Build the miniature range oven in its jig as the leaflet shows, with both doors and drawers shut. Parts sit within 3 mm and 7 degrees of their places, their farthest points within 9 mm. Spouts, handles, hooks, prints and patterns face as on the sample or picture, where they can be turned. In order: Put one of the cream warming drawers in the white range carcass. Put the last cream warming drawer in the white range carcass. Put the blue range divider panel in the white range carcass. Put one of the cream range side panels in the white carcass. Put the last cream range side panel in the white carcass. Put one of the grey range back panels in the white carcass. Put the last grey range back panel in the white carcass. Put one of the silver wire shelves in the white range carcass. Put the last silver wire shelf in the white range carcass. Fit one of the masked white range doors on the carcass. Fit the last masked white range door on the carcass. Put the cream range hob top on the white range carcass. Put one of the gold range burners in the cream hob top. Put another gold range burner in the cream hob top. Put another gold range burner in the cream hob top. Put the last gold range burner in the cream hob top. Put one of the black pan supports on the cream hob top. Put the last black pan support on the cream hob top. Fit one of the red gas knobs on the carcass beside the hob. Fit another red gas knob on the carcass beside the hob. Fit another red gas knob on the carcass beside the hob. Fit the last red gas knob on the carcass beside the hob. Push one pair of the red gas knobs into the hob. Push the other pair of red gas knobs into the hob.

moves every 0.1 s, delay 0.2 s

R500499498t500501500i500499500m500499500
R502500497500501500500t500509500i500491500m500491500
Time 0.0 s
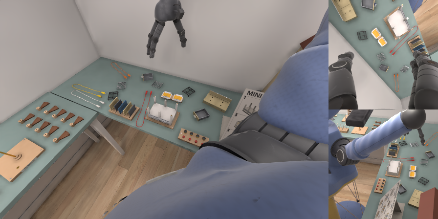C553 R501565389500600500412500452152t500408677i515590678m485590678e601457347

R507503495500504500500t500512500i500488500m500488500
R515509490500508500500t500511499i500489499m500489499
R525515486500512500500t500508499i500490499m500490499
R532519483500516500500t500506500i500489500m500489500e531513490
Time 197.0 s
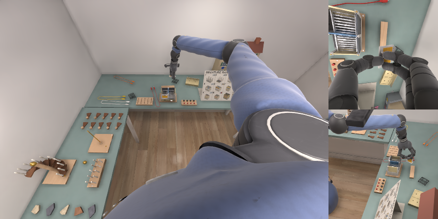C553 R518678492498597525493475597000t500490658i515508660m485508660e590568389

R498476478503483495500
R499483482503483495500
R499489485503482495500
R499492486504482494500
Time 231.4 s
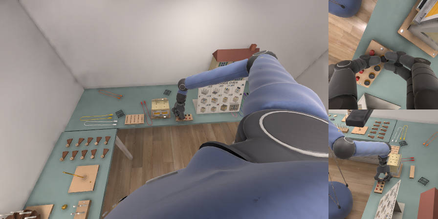C553 R529727402500600499448500585007t500482659i515513660m485511660e615580376

R499497498
R499496499
R499496499
hold
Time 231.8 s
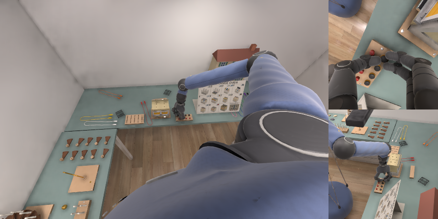C553 R529727402500600499448501585006t500483659i515514661m485510659e615580375

hold
hold
hold
R500493499
R499487499
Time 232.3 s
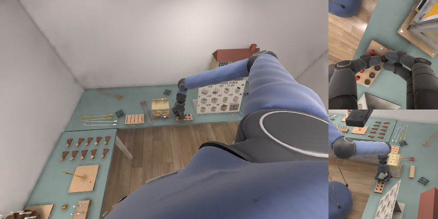C553 R529727402500600499448501585006t500483659i515514661m485510659e615579375

R498479499501499500500
R497472499500498500500
R494462500500496500500
R489454502500494500500e501481503
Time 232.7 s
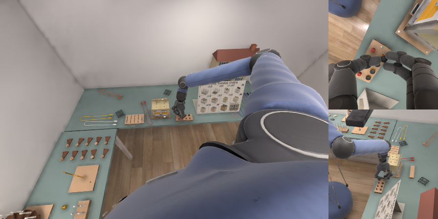C553 R529720402500600500447500585006t500483659i515514661m485510659e616577375

R482453504500490499500e493480508
R476457506499486499500t500503499m500499500
R472467507499483499500
R470476507500482500500
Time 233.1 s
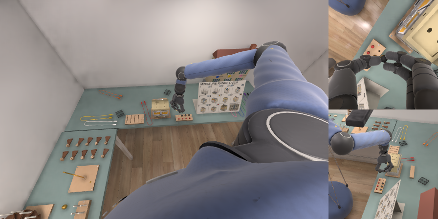C553 R521700404500600500435500576006t500484659i515514661m485510659e615568377

R470482507500482500500
R471487507500482499500
R471492507500483499500
R470494506500483500500e472497513
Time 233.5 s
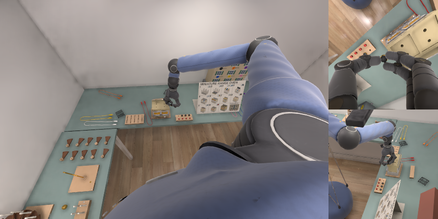C553 R510692407500600500418500558006t500484659i515514661m485510659e609566381

R470496506500482500500
R471499507500482500500t500502499
R471502507500482500500
R472503506500483500500
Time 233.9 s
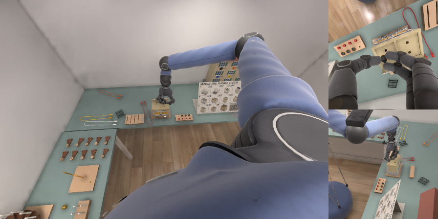C553 R496691411500600499405501531006t500484659i515514661m485510659e593565389

R474504505501484500500
R477504505501486501500
R482504504500489501500
R485504503500491500500e484501504
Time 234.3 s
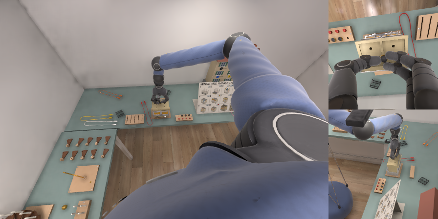C553 R485693414500600500400500507006t500484659i515514661m485510659e582567392

R489504502501493500500e487501503
R491503501501495500500e491502502
R495503500500497500500
R496501499
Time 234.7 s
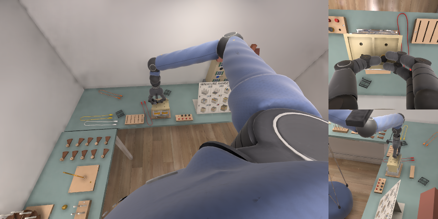C553 R480696416500600500400500495006t500484659i515514661m485510659e576567394

R498500498500499500500
hold
R499499499
hold
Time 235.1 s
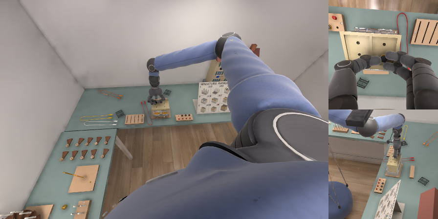C553 R479697416500600499400500493006t500484659i515514661m485510659e575567394

hold
hold
R500498498
hold
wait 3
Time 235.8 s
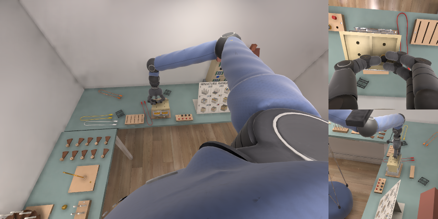C553 R479697416500600499400500494006t500484659i515514661m485510659e575567394

hold
hold
R500501498
R500503498
R500504499
R500503499
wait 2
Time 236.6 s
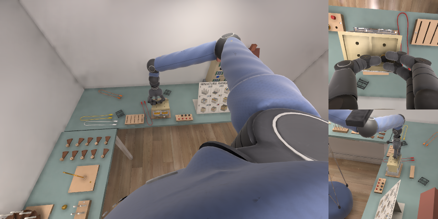C553 R479699416500600499400500494006t500484659i515514661m485510659e575568394

R500499499
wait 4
R499500498
R499501498m500499500
Rt500501499i500499499m500502500
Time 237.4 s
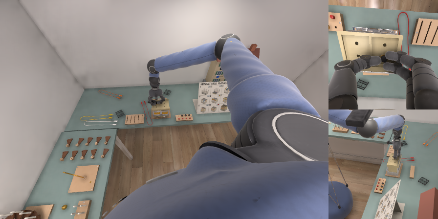C553 R479699416500600499400500494006t500484659i515514661m485510659e575569394

R500499498t500498499i500502499m500506500
Rt500497499i500504499m500508500
Rt500496500i500505500m500507501
Ri500503500
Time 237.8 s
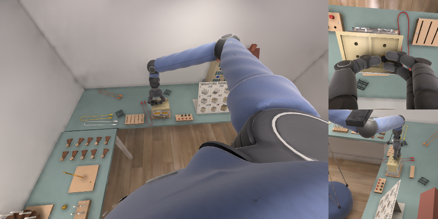C553 R479700416500600499400500494009t500483658i515515660m485513659e575569394

Rt500499500
hold
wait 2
R500494499
R500488499
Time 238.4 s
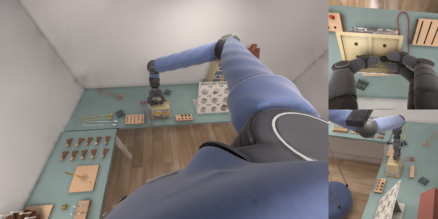C553 R479700416500600499400500494016t500480658i515518660m485518660e575569394

R503482498500502500500
R508478496500504500500
R518478494500509500500
R526481493500515500500e529491493
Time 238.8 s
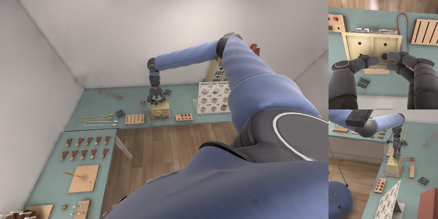C553 R481693416500600500400500496016t500480658i515518660m485518660e578566393

R532488491500517500500e532494491
R533494490500518500500e531498490
R533499491500518500500
R533501491500518500500
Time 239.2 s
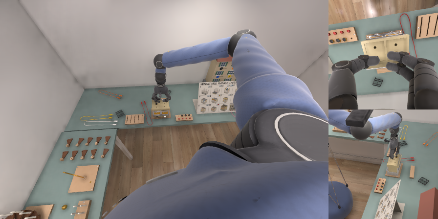C553 R494688413499600500402499521016t500480658i515518660m485518660e592563389

R533504491500518499500
R534507490500518499500
R534510491500517500500
R533512490500517500500
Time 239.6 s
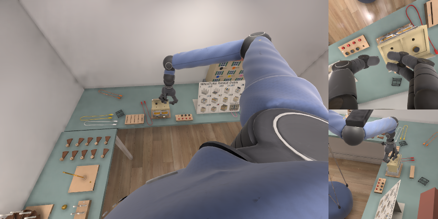C553 R509690409500600500412500547016t500480658i515518660m485518660e605564383

R533516490500518500500
R533520491500518500500
R533525491500517500500e523506485
R531530492500517500500e519506487
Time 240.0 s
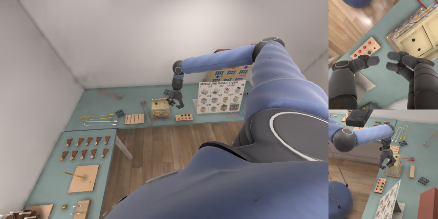C553 R523698405500600500427500569016t500480658i515518660m485518660e617567376

R527533493500514500500
R520533494500510500500
R512528495501507500500
R507523496501504500500
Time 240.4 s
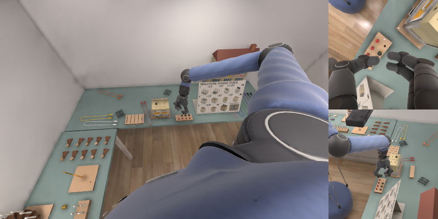C553 R535713403500600499443501582016t500480658i515518660m485518660e622572372

R504517497500502500500
R503512498500502500500
R502508499
R501504498
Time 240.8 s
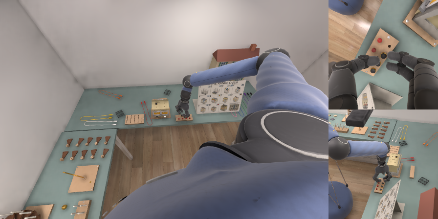C553 R537722402500600499447501585016t500480658i515518660m485518660e622576371

R500501498
hold
R499499499
hold
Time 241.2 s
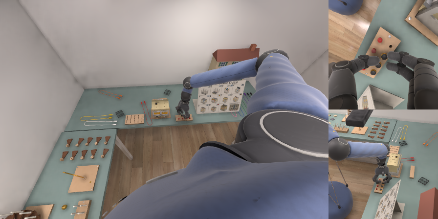C553 R538724402500600500448500585016t500480658i515518660m485518660e622576371

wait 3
R500501499
R500504500500501501500
R499505500
R500505499
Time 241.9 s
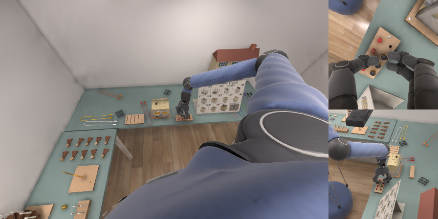C553 R537725402499600499448500585016t500480658i515518660m485518660e622577371

R500504498
R500503498
R499501499
hold
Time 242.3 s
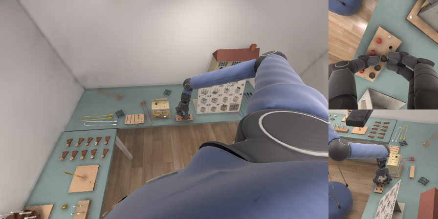C553 R538727402499600499448500586016t500480658i515518660m485518660e621578371

hold
Rt500505500i500496500m500496500
Ri500495500m500495500
Rt500505500m500495500
Rt500500501i500495500m500495500
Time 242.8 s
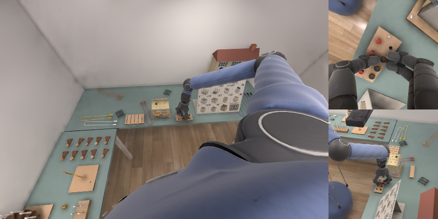C553 R537727402499600499448500586010t500483658i515516660m485516660e621578371

Rt500498500i500495500m500499500
Ri500495500m500500499
Ri500495500
Rt500503499i500500499m500498499
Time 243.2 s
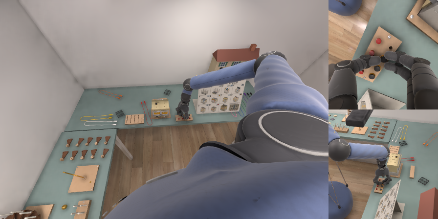C553 R537727402499600500448500586007t500482659i515510660m485513660e621578372

hold
R500497499m500497499
R500496499
R500496499i500499500
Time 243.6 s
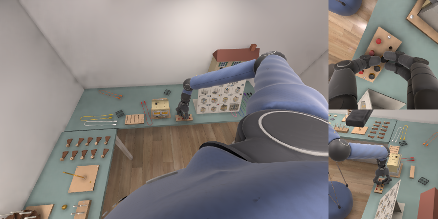C553 R537727402499600500448500586006t500483659i515510659m485514660e621578371

hold
hold
hold
R499498498
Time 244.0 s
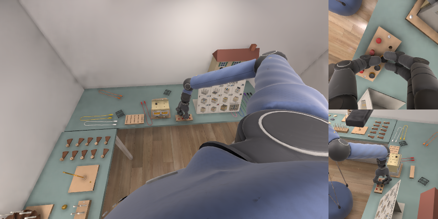C553 R537727403499600500448500586006t500483659i515510659m485514660e621578371

Re498498502
hold
R500498499
hold
hold
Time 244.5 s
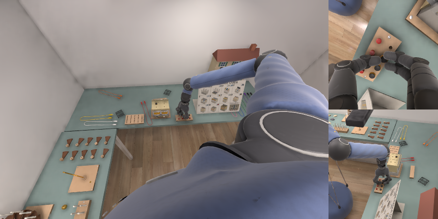C553 R537726402499600499448500586006t500483659i515510659m485514660e621577372

hold
R499499500i500500501m500496498
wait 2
R500498499
hold
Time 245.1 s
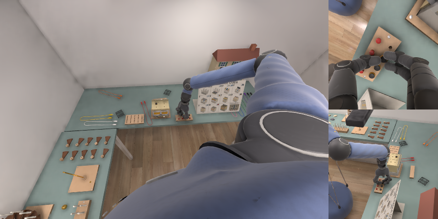C553 R537726403499600499448500586006t500483659i515509660m485514660e621577372

R500495499
R500490499
R499482499501499500500
R497475499501498500500
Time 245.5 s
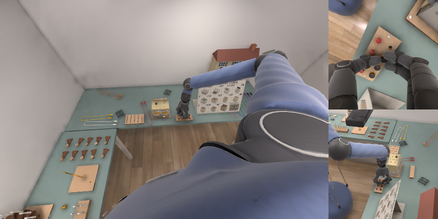C553 R537725403499600500448500586006t500483659i515509660m485514660e622576371

R493465501500495500500
R487457503499491500500e498484504
R480456506500486499500e493483508
R476463507500483499500i500501500m500496498e487487511
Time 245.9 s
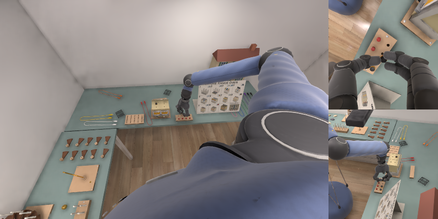C553 R535713403499600500443499582006t500483659i515509660m485514660e624571371

R474472508499482499500t500503499
R474479508500481500500
R474485507500481500500
R475488508500481500500m500495498
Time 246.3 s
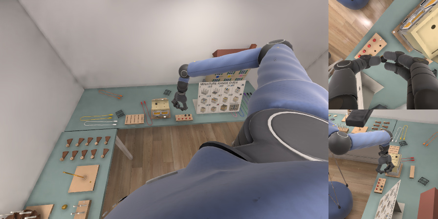C553 R526699407499600500425499566006t500483659i515509660m485514660e618567376

R475490508500482499500
R475492507500482499500
R474495507500482500500
R475496507500481500500e478498511
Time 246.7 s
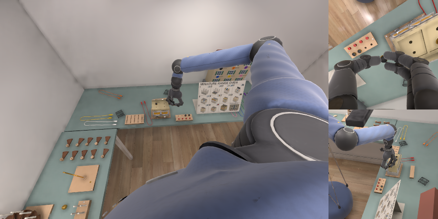C553 R515695411499600500409499542006t500483659i515510660m485514661e608566382

R476497507501482500500e477497511
R477499507501483500500
R480500506500486500500
R484501504500489500500
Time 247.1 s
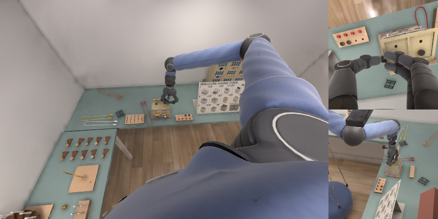C553 R504694415499600500401499515006t500483659i515510660m485514661e598565387

R488502502501491500500
R491502502501493500500
R494501501500495501500
R496501500500497501500
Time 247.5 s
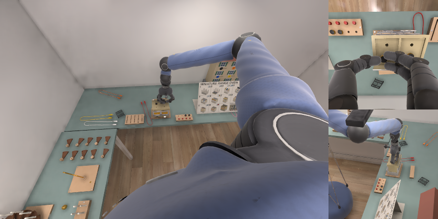C553 R498695417500600500400500498006t500483659i515510660m485514661e592565389

R498500499
R498499499
hold
R499499499500499500500
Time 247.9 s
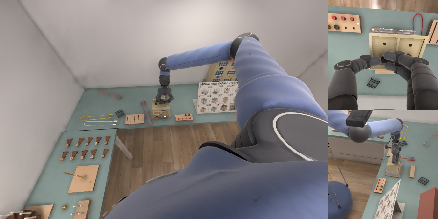C553 R497696418499600500400499494006t500483659i515510660m485514661e592566389

hold
R500498498
hold
hold
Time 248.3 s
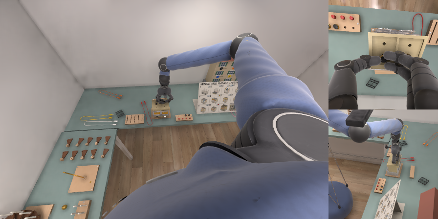C553 R496696418499600500400499494006t500483659i515510660m485514661e592566389

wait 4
R500501498
R500503497
R500503497
R500502498
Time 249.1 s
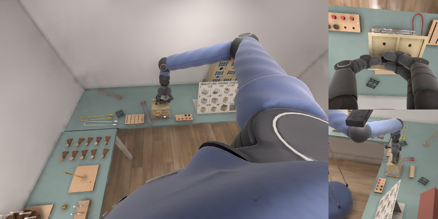C553 R496697418499600500400499494006t500483659i515510660m485514661e592567389

R500502499
R500502499
hold
hold
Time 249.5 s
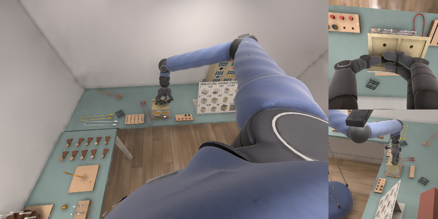C553 R497699417499600500400499494006t500483659i515510660m485514661e591567389

Rm500496498
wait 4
R499500498
R499501498t500502498m500497498
Rt500501499m500499499
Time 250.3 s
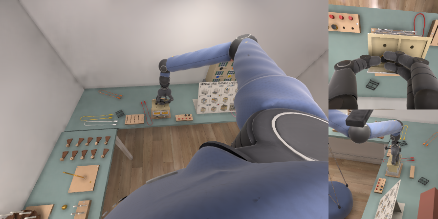C553 R497699417499600500400499494006t500483659i515510660m485514661e591568389

Rt500499500i500501500m500501500
Rt500497500i500502500m500502500
Rt500496500i500504500m500504500
Rt500495500i500505500m500505500
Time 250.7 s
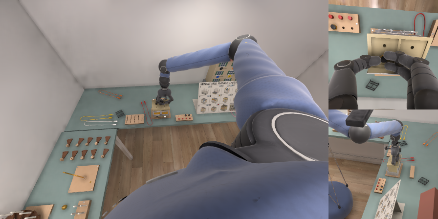C553 R496700417499600500400499494008t500482659i515511660m485514661e591568389

Rt500498500i500507500
Rm500502500
Rt500501500
Rm500500499
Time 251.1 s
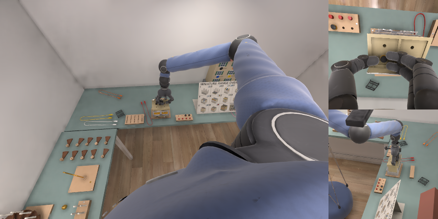C553 R496700417499600500400499494017t500479659i515516660m485519661e591568389

Rt500501500
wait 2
R500494499
R501488498500501499500
R504482497500503499500e506490499
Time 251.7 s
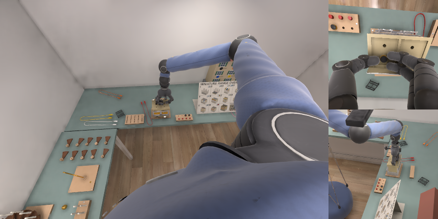C553 R497700417499600500400499494017t500480659i515518660m485519660e591568389

R508479496500506500500
R516483494500510500500
R525491492500515500500
R528498490500518500500
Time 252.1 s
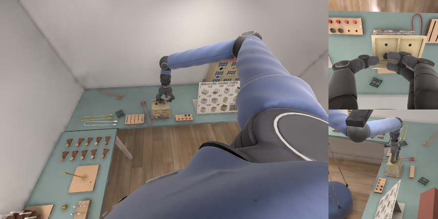C553 R501692416499600500400499503017t500480659i515519660m485519660e597564387

R530503490500519500500
R529507490500518499500
R529509490500518499500
R528512490500518500500e521504488
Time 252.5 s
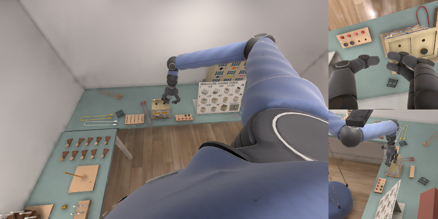C553 R513693412499600500405499530017t500480659i515519660m485519660e608565382

R529514490500518500500
R529515490500519500500
R530517490500519500500
R529519490500518500500
